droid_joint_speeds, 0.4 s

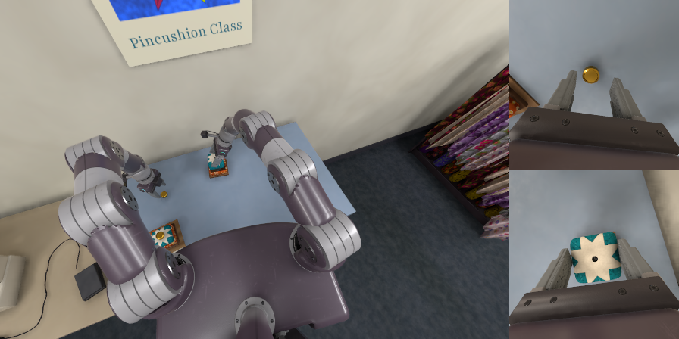R joints -15 74 8 56 44 42 73, 569 61 105, 1 49 -87, 100 -2 0, 75. L joints 19 55 33 67 1 25 -131, 480 335 56, 1 0 -100, 93 -36 1, 54. Torso joints 841. Base. Camera 10 -13 881, 50 -12 -86, -22 -98 0

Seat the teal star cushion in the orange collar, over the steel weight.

[0.00, 0.05, 0.00, -0.04, 0.01, -0.01, -0.01, 0.31, 0.00, 0.00, 0.00, 0.00, 0.00, 0.00, 0.00, 0.43, 0.000, 0.000, 0.000, 0.000]
